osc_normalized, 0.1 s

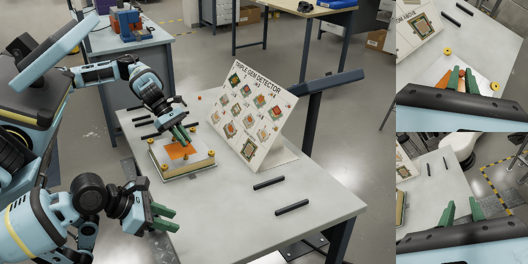R 524 -480 167, 76 9 -64, 12 -99 0, 34. L 591 -72 108, 49 -54 -68, -73 -68 0, 15. Base. Camera 554 -1004 749, 7 84 -54, 99 -12 -5

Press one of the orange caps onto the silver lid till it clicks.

[0.000, 0.000, 0.000, 0.000, 0.000, 0.000, 0.38, -0.009, -0.031, -0.034, -0.003, 0.003, -0.008, 1.00, 0.000, 0.000, 0.000]
